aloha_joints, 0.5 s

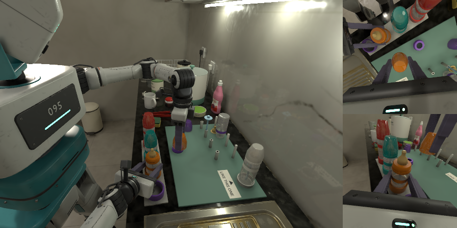R joints 87 26 -127 116 -48 -20 -54, 378 120 57, 21 91 -37, 97 -23 -1, 53. L joints 92 38 -81 97 -88 99 -127, 478 173 148, 1 1 -100, 10 99 1, 56. Torso joints 381. Base. Camera 498 -359 589, -9 86 -51, 99 12 3
[1.602, 0.661, -1.421, 1.687, -1.536, 1.736, -2.215, 0.44, 1.525, 0.456, -2.214, 2.019, -0.837, -0.355, -0.938, 0.41, 0.381, 0.000, 0.000, 0.000]

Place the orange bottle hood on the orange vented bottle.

[1.722, 0.632, -1.407, 1.986, -1.352, 1.753, -1.860, 0.43, 1.513, 0.455, -2.210, 2.011, -0.846, -0.351, -0.935, 0.34, 0.383, 0.000, 0.000, 0.000]
